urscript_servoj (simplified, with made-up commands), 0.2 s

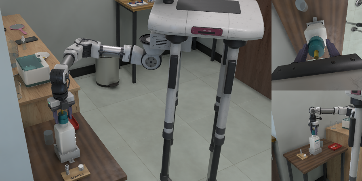R joints -4 97 -86 92 -83 95 -37, 589 420 218, 0 -1 -100, -72 -69 0, 56. Torso joints 602. Base. Camera 26 1685 1204, 15 -84 -53, -98 -18 1
servoj([-0.0752, 1.7006, -1.4962, 1.5971, -1.4401, 1.6498, -0.6492])
rq_move(126)
set_torso([0.602])
set_base([0.000, 0.000, 0.0000])

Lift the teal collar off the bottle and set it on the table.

servoj([-0.0716, 1.7249, -1.5190, 1.6013, -1.4203, 1.6270, -0.1185])
set_base([0.000, 0.000, 0.0001])
